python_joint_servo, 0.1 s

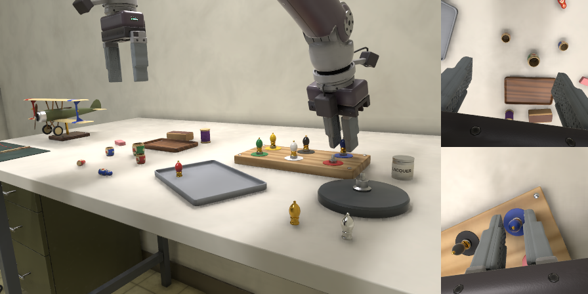R joints -5 79 10 25 0 43 -169, 722 -133 47, 38 3 -92, -9 -99 -8, 24. L joints 6 22 25 85 0 49 -6, 485 234 188, 0 0 -100, 0 100 0, 94. Torso joints 693. Camera 103 -427 188, 68 70 -21, 71 -71 -4
right.servo_j([-0.083, 1.379, 0.170, 0.444, 0.005, 0.755, -2.953])
right.gripper.move(0.024)
left.servo_j([0.106, 0.384, 0.434, 1.477, 0.000, 0.847, -0.106])
left.gripper.move(0.094)
torso.move(0.693)

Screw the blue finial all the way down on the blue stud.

right.servo_j([-0.082, 1.370, 0.179, 0.451, 0.006, 0.748, -2.949])
